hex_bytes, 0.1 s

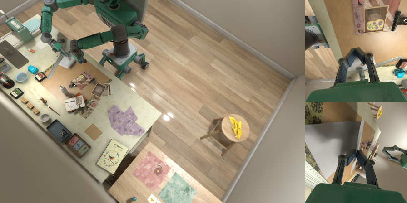R -600 1490 1015, 73 52 -44, 44 -86 -27, 2. L -465 1422 918, -7 100 5, -54 0 -84, 0. Base. Camera 2294, 8 92 38, 100 -9 0

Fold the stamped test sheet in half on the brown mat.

7DA7C07BE7FD84C7D7FFF7287F283B8037FA799FFF800800800
